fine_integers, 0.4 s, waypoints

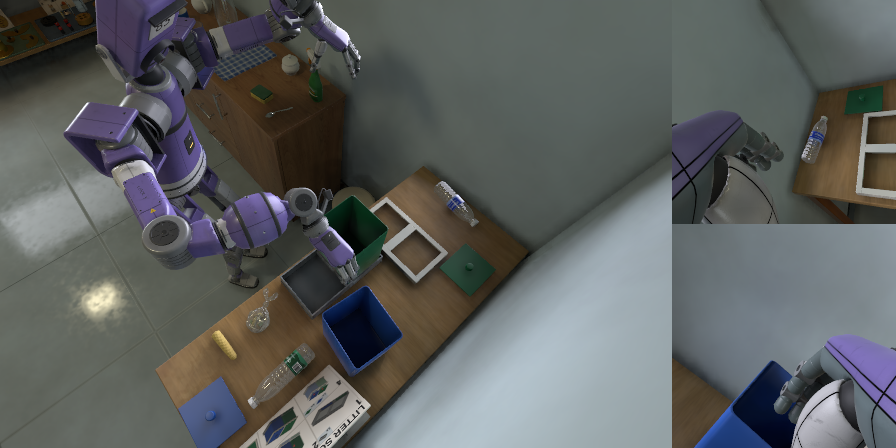R 608 -339 327, 18 -17 -97, 78 -57 25, 35, tips 15 22 125, 21 71 125, 4 72 125, -12 73 122. L 490 150 547, 0 0 -100, -100 0 0, 96, tips 15 12 123, 21 -106 124, 4 -106 125, -13 -107 122. Base. Camera 625 -656 1145, -6 48 -88, 98 17 2
60795,-33866,32744,25924,13039,1154,3478,1505,2167,12473,2061,7140,12524,377,7151,12519,-1220,7263,12165,49017,15019,54692,-22188,22232,-30,9600,1504,1200,12308,2111,-10567,12423,396,-10621,12530,-1255,-10690,12154,0,0,0

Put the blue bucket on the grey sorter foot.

62323,-39727,29832,26152,12447,1137,3458,1520,2157,12472,2059,7145,12522,411,7169,12514,-1217,7268,12162,49024,15040,54708,-22188,22230,-19,9600,1504,1200,12308,2110,-10567,12423,396,-10621,12530,-1255,-10690,12154,3,-1,-1
